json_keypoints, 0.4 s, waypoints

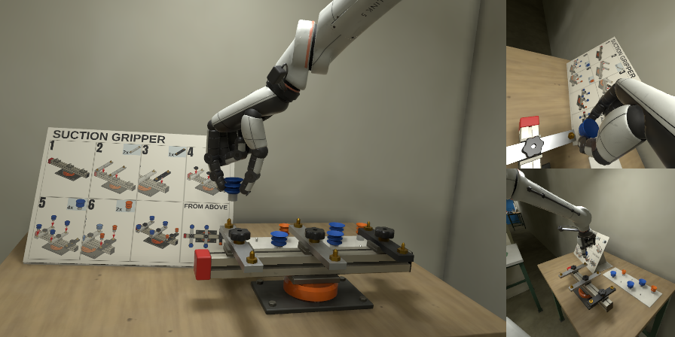R 658 10 195, 0 0 -100, 90 43 0, 16, tips 22 40 176, 22 92 177, 9 64 89, -14 61 79, -31 59 72. Base. Camera -34 497 363, 78 -60 -16, -60 -80 6
{"arm": {"points": [658.1, 10.3, 314.7, 641.4, 2.1, 194.8, 674.1, 17.6, 194.6], "thumb": [21.7, 40.5, 175.6], "index": [21.6, 91.9, 177.3], "middle": [9.4, 64.0, 88.7], "ring": [-14.2, 60.9, 79.5], "little": [-31.0, 59.3, 72.3]}, "base": [0.0, 0.0, 0.000]}

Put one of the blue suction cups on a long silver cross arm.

{"arm": {"points": [668.9, 11.1, 302.0, 658.7, 7.0, 182.0, 678.0, 16.1, 181.9], "thumb": [22.2, 43.5, 174.8], "index": [22.4, 88.1, 176.4], "middle": [9.4, 63.4, 89.0], "ring": [-14.7, 61.0, 79.5], "little": [-30.4, 59.3, 72.4]}, "base": [-0.2, 0.0, 0.001]}
